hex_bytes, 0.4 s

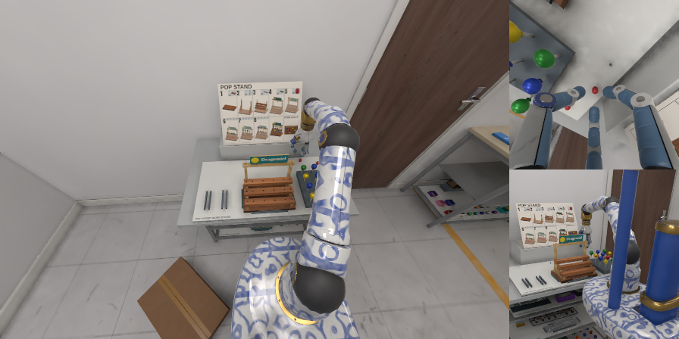R 240 623 650, 0 100 -1, -22 1 98, 32, tips 0 -24 147, 20 12 147, -21 12 146. Base. Camera 738, 0 77 64, 100 0 0

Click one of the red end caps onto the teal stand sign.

6C08C0A557F38027BFC70800800800800800800800800800800800800
